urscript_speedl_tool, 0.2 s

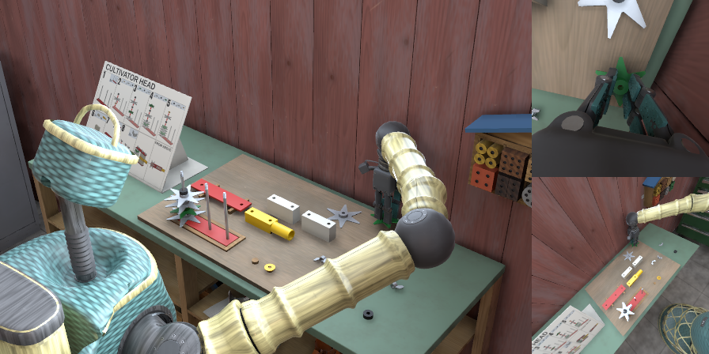R 293 1133 1576, -1 100 0, 68 0 73, 21. Camera 1194, -2 54 84, 100 3 0

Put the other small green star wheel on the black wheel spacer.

speedl(in_tool([0.183, -0.133, -0.111, 0.01, -0.03, 0.10]), a=5)
rq_move(224)
